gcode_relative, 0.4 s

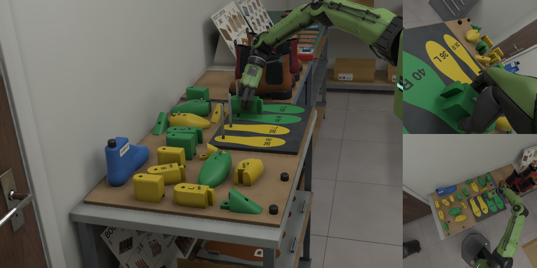R 412 -597 82, 24 -13 -96, 42 91 -2, 50, tips 15 14 125, 24 79 125, 6 79 125, -10 43 55. Base. Camera 727 1118 746, -7 -91 -41, -99 11 -7

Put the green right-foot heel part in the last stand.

G91 G1 X0.2 Y-0.2 Z-21.3 A0.0 B0.0 C0.0 S35.3
